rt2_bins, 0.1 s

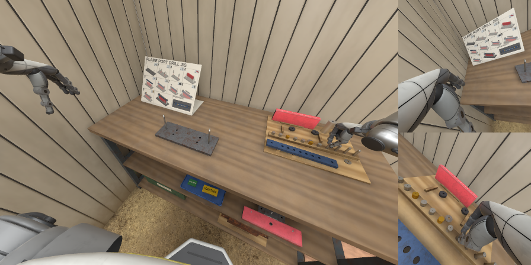R 669 -475 56, 0 0 -100, 100 0 0, 0, tips 17 41 134, 17 62 135, 7 47 76, -11 43 68. L 415 560 284, 0 0 -100, -94 -35 0, 104, tips 9 10 133, 25 -112 135, 6 -113 135, -11 -113 131. Base. Camera 134 20 516, 70 17 -69, 24 -97 0

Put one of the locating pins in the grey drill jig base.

0 128 128 131 128 128 128 255 128 128 128 128 128 128 128 128 128 128 128 128 128 128 128 128 128 128 0 128 128 128 128 128 128 128 128 128 128 128 128 128 128 128
